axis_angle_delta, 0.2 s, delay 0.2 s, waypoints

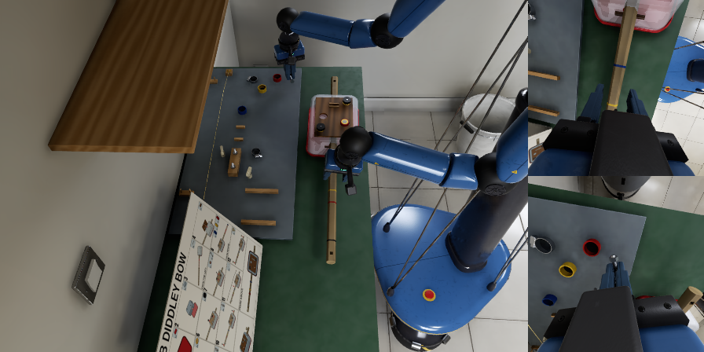R 475 -509 53, 1 0 -100, -100 -8 -1, 7. L 440 -18 91, 9 -30 -95, -95 25 -17, 44. Base. Camera 687 723 1142, -4 -60 -80, -98 16 -8

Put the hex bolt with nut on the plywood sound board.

right position: -0.2 0.5 2.2; rotation: 0.20 0.74 -0.64 0.6; gripper: 0.6
left position: 0.0 0.0 0.0; rotation: -0.02 -0.55 -0.83 0.1
base: 0.1 -0.1 0.0
